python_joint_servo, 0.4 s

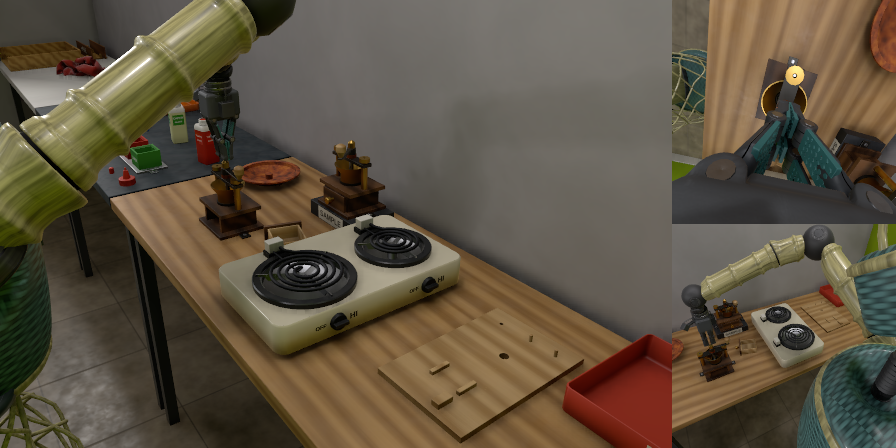R joints 121 3 63 91 123 68 -10, 682 213 198, 0 1 -100, 99 -10 0, 0. Torso joints 629. Base. Camera 22 -1004 667, 57 69 -44, 77 -64 -1
arm.servo_j([2.103, 0.053, 1.108, 1.585, 2.138, 1.188, -0.177])
arm.gripper.move(0.000)
torso.move(0.629)
base.move(0.000, 0.000, 0.000)

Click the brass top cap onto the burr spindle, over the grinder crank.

arm.servo_j([2.100, 0.052, 1.106, 1.586, 2.135, 1.184, -0.175])
